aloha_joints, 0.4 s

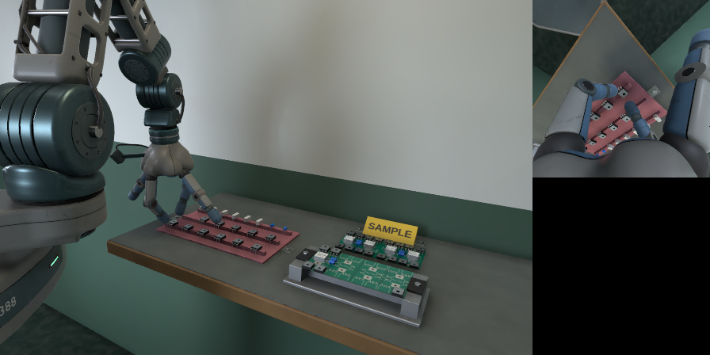R joints -21 -54 13 131 2 32 19, 300 355 45, 4 5 -100, 56 82 7, 24, tips 0 -22 157, 124 0 138, 0 22 157, -124 0 138. Torso joints 558. Base. Camera 455 -417 341, 6 96 -27, 100 -6 3
[-0.370, -0.947, 0.226, 2.289, 0.029, 0.563, 0.327, 0.15, 0.000, -0.022, 0.157, 0.124, 0.000, 0.138, 0.000, 0.022, 0.157, -0.124, 0.000, 0.138, 0.558, 0.000, 0.000, 0.000]

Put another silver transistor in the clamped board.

[-0.370, -0.946, 0.257, 2.298, 0.029, 0.524, 0.329, 0.10, 0.000, -0.018, 0.157, 0.123, 0.000, 0.139, 0.000, 0.018, 0.157, -0.123, 0.000, 0.139, 0.558, 0.000, 0.000, 0.000]
